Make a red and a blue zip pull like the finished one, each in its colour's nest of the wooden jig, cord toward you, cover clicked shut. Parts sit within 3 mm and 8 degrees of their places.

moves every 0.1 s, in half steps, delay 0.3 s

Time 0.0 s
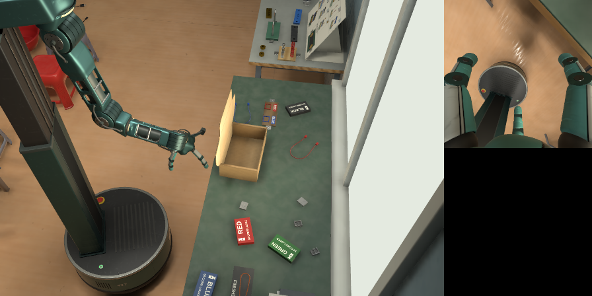C549 R459840531512599511499511401147t500416653i573542653m427542653e391767525

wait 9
R501500499499498499500
R502500489495484493500t500506500i495497500m505497500
R506500479492468485500t500512500i490494500m510494500
R510502466488454478500t500511500i490494500m510494500
R511502456482442475500t500509500i491495500m509495500
R512502451478436474500t500506500i491495500m509495500
R509500452476434473500t500505500i491495500m509495500
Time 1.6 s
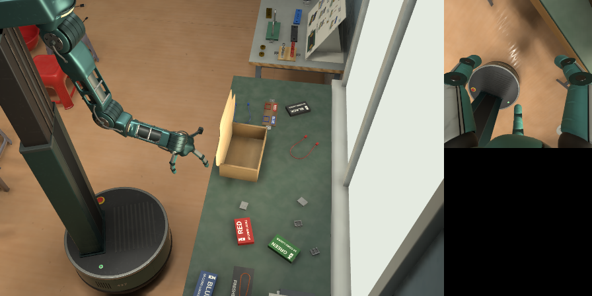C549 R460840526520598509521505402130t500427653i563537653m437537653e392767524

R504500452473434473500t500505500i491495500m509495500
R502498450472436474500t500507500i491495500m509495500
R497496448471436476500t500508500i490494500m510494500
R492492441468436479500t500508500i490494500m510494500
R483486427464438486500t500508499i490494498m510494498
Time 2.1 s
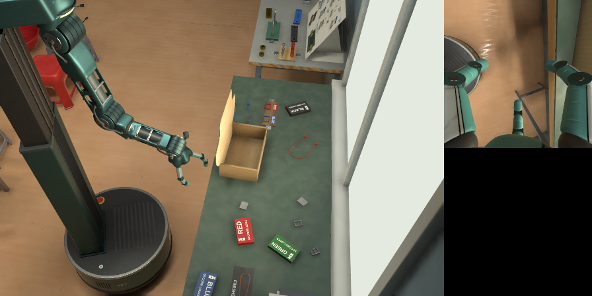C549 R463840513539592505570474433103t500436653i550529653m450529653e393767522

R477480413462444494500t500508500i490494493m510494493
R473474399462458509500t500508500i490494488m510494488
R475468389465476523500t500510499i489494486m511494486
R483468392466492531500t500512493i491495491m509495491
R491472404470502532500t500512489i497498495m503498495
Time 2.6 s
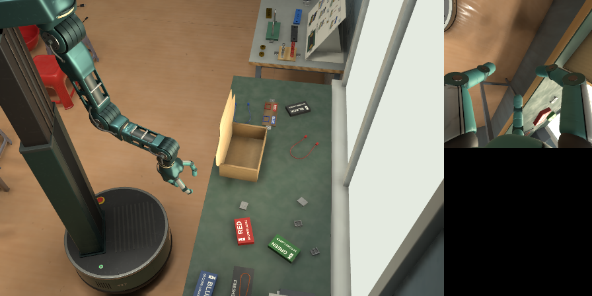C549 R457836492545589500589455488069t500449653i534519646m466519646e390767521

R497478427476506526500t500512486i498499498m502499498
R500486450484506518500t500510491i499499499m501499499
R499492477490504507500t500510499i489494495m511494495
R498496493t500494505i499500500m501500500
Rt500497500
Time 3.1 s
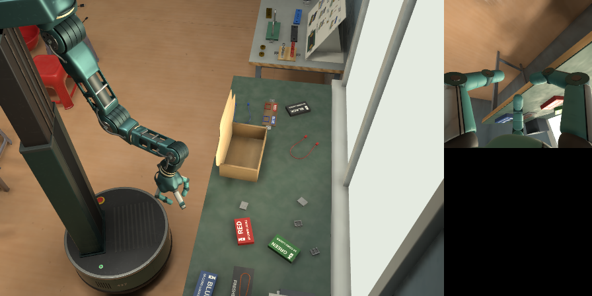C549 R454830468523595479597476498044t500469638i526515636m474515636e401763514

Rt500500496
Rt500506494i495497497m505497497
Rt500501498i501501501m499501501 B504500496
Rt500501499i502501501m498501501 B512500489
B521500480
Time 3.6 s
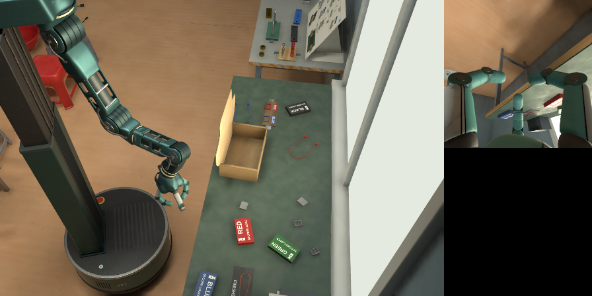C549 R454829467522595477597477497039t500470637i523513635m477513635e402763514

B530499472
R506504500500500503500 B538499464
B545498459
B551498453
B557497447
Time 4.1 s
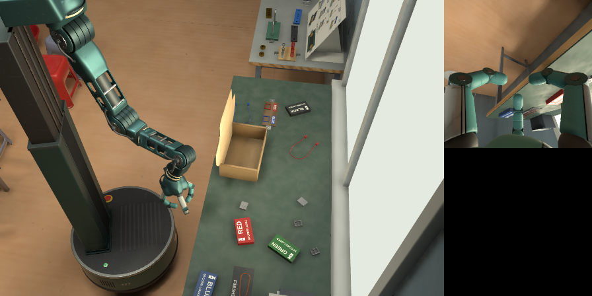C549 R459829463521595476597476491040t500471636i525514636m475514636e409763513

B561497443
R501500499500502500500 B565496439
B569496437
B571496436
B572496435
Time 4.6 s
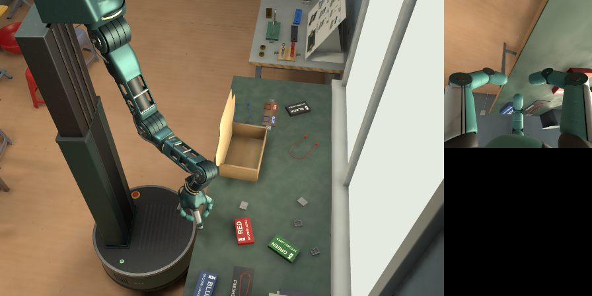C549 R476829445514595472593477470041t500471636i525514636m475514636e440763503

B571495433
B569495435
B567496439
B563496444
B559496447
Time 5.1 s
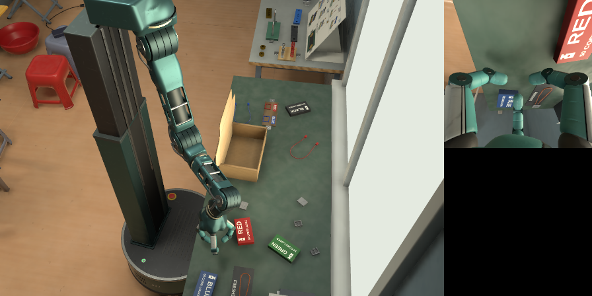C549 R490829423507595470583477450041t500471636i525514636m475514636e464763490

B554497451
B547497459
B540498464
B532498472
B524499479
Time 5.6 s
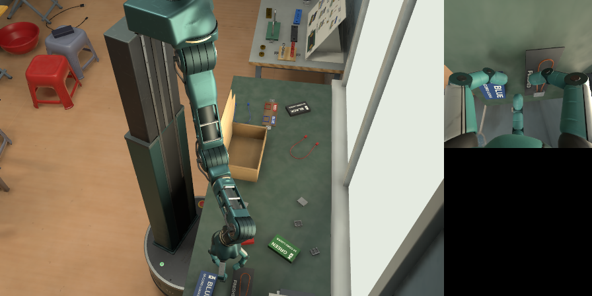C549 R498830398501595469570478433041t500471636i525514636m475514636e490763467

B516499487
R500498503 B507499494
R500500503500498500500
hold
hold
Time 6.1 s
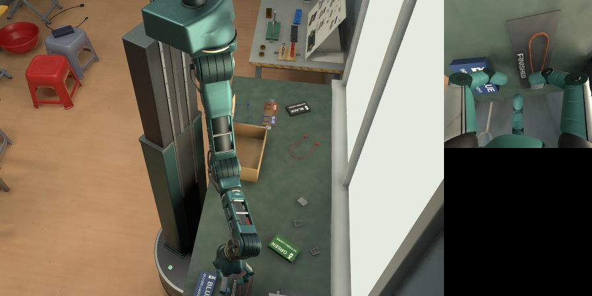C549 R500830390498595469565478428041t500471636i525514636m475514636e497763459

hold
R501500499
hold
hold
hold
